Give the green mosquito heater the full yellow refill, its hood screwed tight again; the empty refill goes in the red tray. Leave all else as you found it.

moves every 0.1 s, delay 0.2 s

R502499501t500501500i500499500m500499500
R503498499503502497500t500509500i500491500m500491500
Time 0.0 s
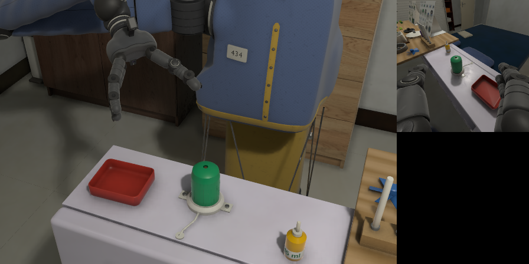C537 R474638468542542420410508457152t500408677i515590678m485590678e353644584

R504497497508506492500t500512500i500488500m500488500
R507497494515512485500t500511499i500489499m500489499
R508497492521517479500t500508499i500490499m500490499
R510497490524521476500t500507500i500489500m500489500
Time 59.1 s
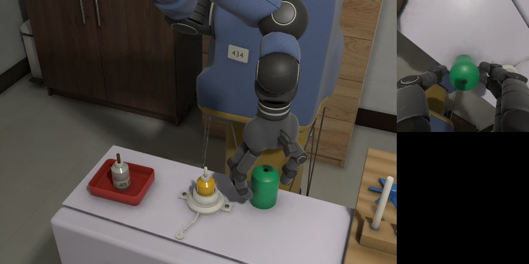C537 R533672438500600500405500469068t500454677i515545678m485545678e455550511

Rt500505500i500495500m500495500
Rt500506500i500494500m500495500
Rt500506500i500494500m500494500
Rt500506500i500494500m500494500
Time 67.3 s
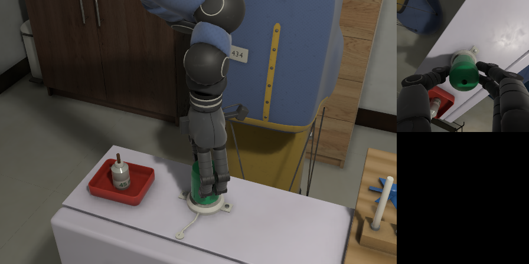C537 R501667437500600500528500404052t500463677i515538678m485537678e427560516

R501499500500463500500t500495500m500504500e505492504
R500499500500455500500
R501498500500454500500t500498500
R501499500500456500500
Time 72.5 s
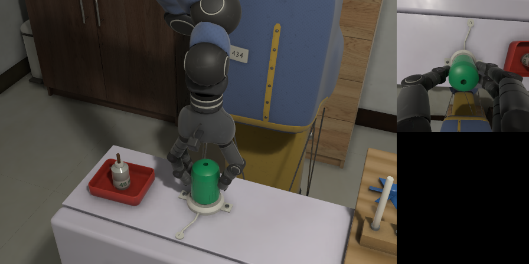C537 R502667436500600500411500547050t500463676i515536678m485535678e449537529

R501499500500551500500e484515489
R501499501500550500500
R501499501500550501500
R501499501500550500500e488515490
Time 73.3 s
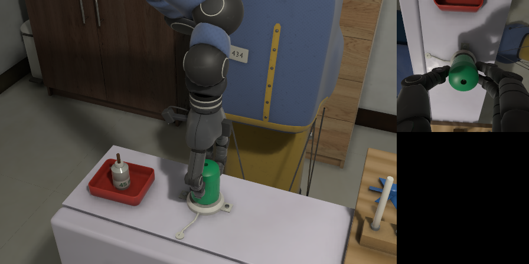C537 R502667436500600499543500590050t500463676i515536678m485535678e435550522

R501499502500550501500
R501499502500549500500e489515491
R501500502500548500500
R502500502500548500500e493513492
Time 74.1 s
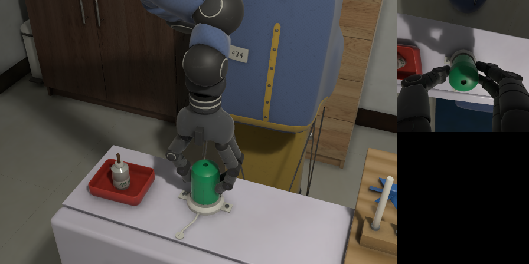C537 R501668436500600499593500465049t500463676i515536678m485535678e426561516

R502499502500544501500e497507496
R502500501500535500500e505493502
R502499501500525500500e509486506
R502499501500512500500
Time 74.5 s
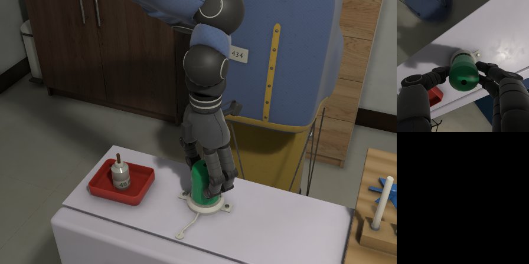C537 R501668437500600500548500412050t500464676i515536678m485536678e424565513

hold
hold
Rt500514497i500489498m500489498e504496501
Rt500502500i500498500m500498500e506492503
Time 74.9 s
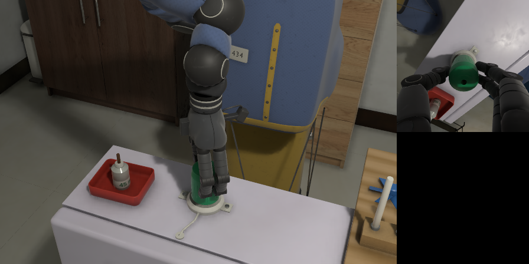C537 R502668437500600500527500404050t500464676i515536678m485536677e426562515

R502499501500499500500t500499500i500501500m500501500
R501499501500497500500t500498500i500502500m500502500
R501499501500487500500t500497500i500503500m500503500
R501499501500476500500t500496500i500504500m500504500
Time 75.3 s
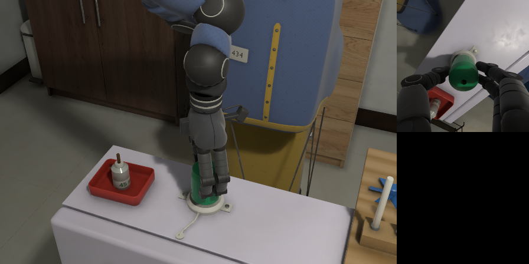C537 R502668437500600500528500404052t500462677i515537678m485537678e428559517

R501499501500464500500e508491504
R501499500500455500500i500502500
R501498500500451500500e511488505
R501499500500450500500t500499500
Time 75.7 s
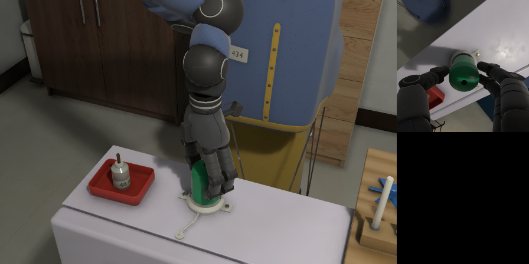C537 R501668437500600500558500419060t500458676i515541678m485540678e429557518

R501499500500450500500m500501500e512488506
R501499500500450500500t500499500
R502498500500451500500e513487506
R502498500500451500500
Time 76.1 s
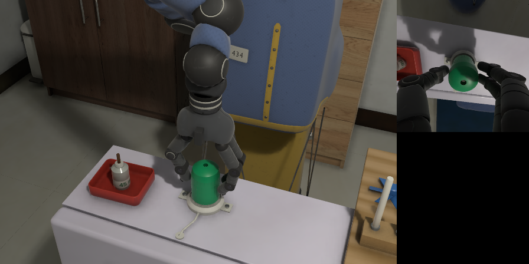C537 R501668437500600500598500480062t500457676i515541678m485541678e434551521

R501499500500450500500e514488506
R501499500500450500500
R502498500500451500500e515488507
R502498500500450500500
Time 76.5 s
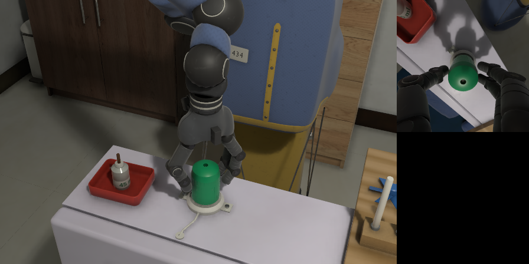C537 R501668436500600500585500553062t500457676i515541678m485542678e440545524

R501499500500449500500e517487507
R502499501500448499500
R502498501500448499500e518488507
R502498500500448500500
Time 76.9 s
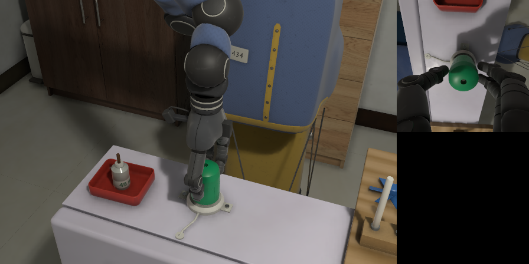C537 R502668436500600500526500597062t500457676i515541678m485542678e448539528

R502498500499448500500
R502499501500448499500e519489507
R501499502500448499500
R502499501500448500500
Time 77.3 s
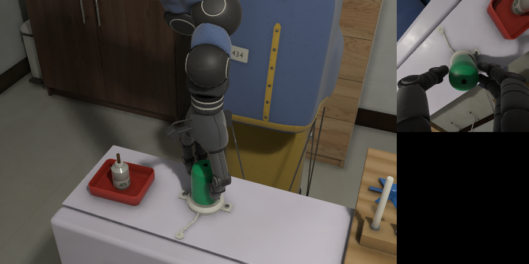C537 R502668436500600500450500586062t500457676i515541678m485542678e456533531

R502498501500448500500e524491506
R501499501500448500500
R501498502500449500500
R501499502500453499500
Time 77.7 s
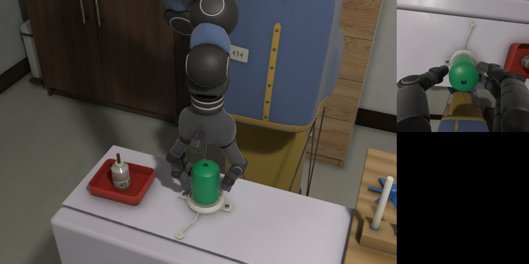C537 R502668436500600500403500525062t500457676i515541678m485542678e467528535

R501499501500463499500e499501499
R501499500500476500500e487505496
R500499500500490500500
hold
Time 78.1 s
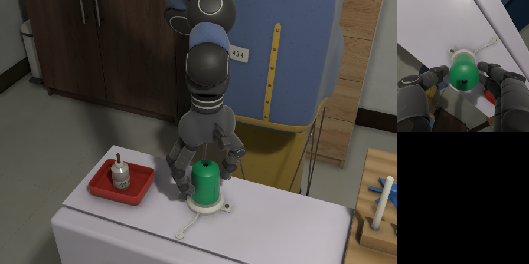C537 R502668437500600500409500458062t500457676i515541678m485542678e473526537

hold
hold
hold
Rt500505500i500495500m500495500
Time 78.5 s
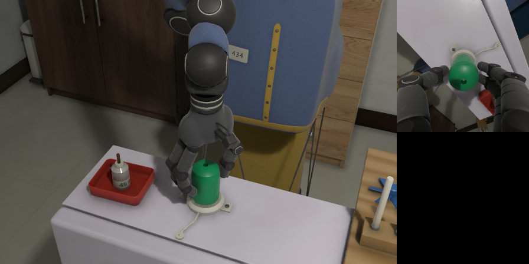C537 R502668437500600500413500450062t500457676i515541678m485542678e470527537

hold
Rt500505500i500495500
Rt500505500i500495500m500495500
Rt500500501i500501500
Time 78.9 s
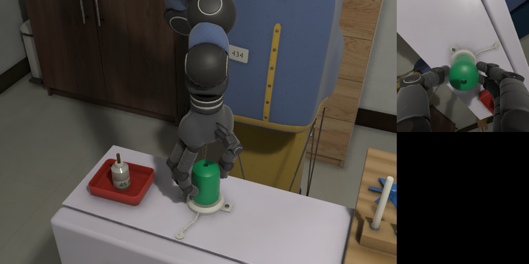C537 R502668437500600500413500450054t500461676i515538678m485538678e470527537

Rt500503500i500498500m500498500
Rt500512497i500491498m500492498
Rt500521494i500484496m500486497
R502499500500505500500t500523493i500482496m500483496e491504495
R502499500499515500500t500523493i500481496m500482496e475510491
R501499500499527500500e465515488
R501499500500541500500
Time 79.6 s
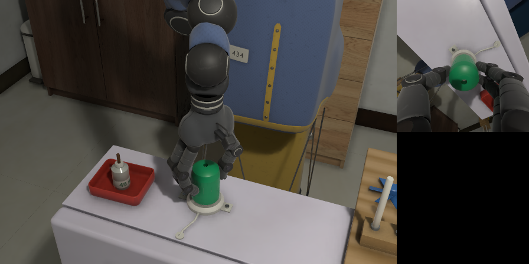C537 R502668437500600500410500455050t500464676i515536678m485536678e469527536

R502499500500550500500
R502499500500552501500
R501499500500552500500
R501499500500552500500e480515489
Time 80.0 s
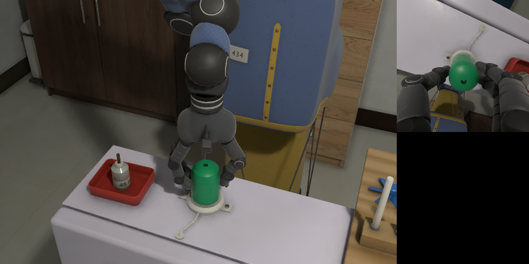C537 R502668436500600499401500517049t500464676i515536678m485536678e456533532

R501499500500552500500
R501499500500552500500
R500499500500550500500e484514489
R500500501500550501500
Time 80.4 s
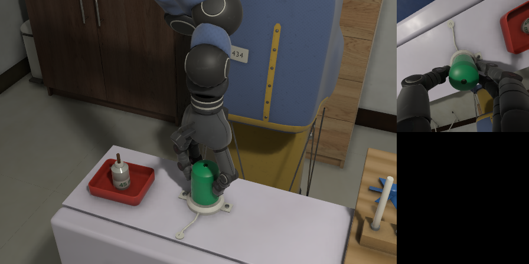C537 R502668436500600500442500582049t500464676i515536678m485536678e447539528

R501500501500550501500
R500499501500550500500e485516490
R500500501500550500500
R501500502500550500500e488516491
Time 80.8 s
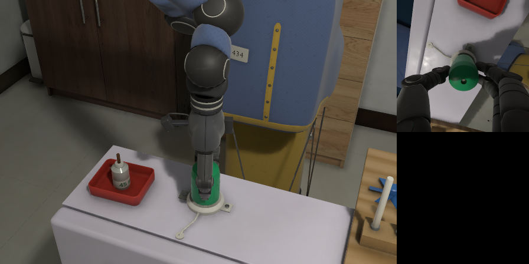C537 R502668436500600500514500599049t500464676i515536678m485536678e440545524

R501500502500550501500
R501500502500550501500
R501500502500550500500e488515491
R501500502500550500500
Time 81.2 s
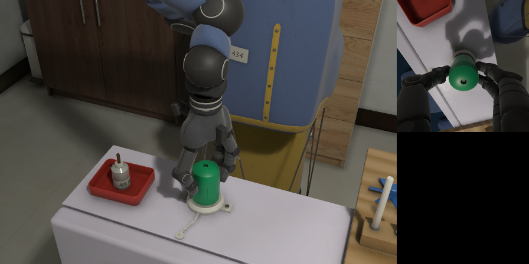C537 R501668436500600500578500562049t500464676i515536678m485536678e434551521

R502500502500550501500
R502500502500550501500e492514491
R502500502500549500500
R502500502500548500500e493514492
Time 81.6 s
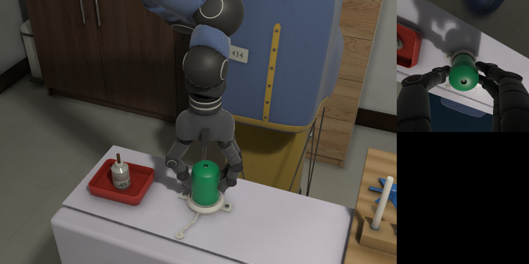C537 R501668436500600500600500491049t500464676i515536678m485536678e429558517

R502500502501548500500
R503500502501548501500e495513492
R503500502500544501500e498506495
R503500502500535501500e505493502
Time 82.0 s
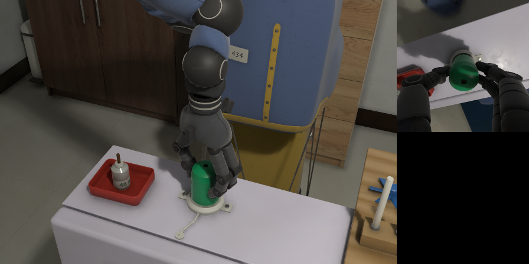C537 R501668437501600500568500427049t500464676i515536678m485536678e425563515

R503500502500524500500e509487505
R503500501500512500500
R502500501
hold
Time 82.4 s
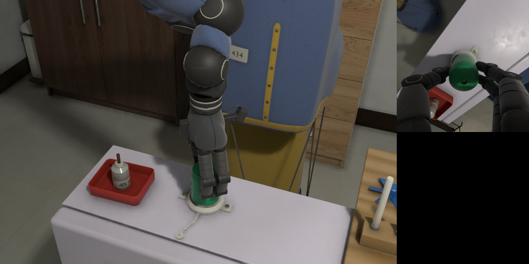C537 R501668437500600499528499404049t500464676i515536678m485536678e426561516

hold
Rt500514497i500489498m500489498
R502499501t500502500i500498500m500498500
R502499501501498500500t500499500i500501500m500501500
R502500501501496500500t500498500i500502500m500502500
R502500501500487500500t500497500i500503500m500503500
R502499501500476500500t500495500i500504500m500504500e505493503
